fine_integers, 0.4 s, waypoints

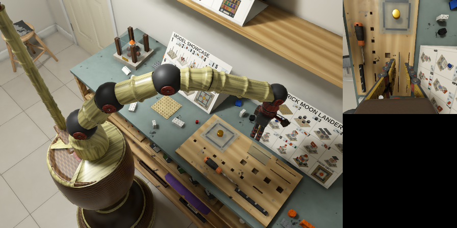R 652 -448 204, -1 1 -100, 97 22 0, 22. Base. Camera -65 -753 1298, 35 47 -81, 79 -61 -1
65238,-44826,20449,-19533,-24494,-45,2201,0,0,0

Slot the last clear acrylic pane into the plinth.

65704,-49836,16882,-20484,-23775,17,2201,-3,5,0
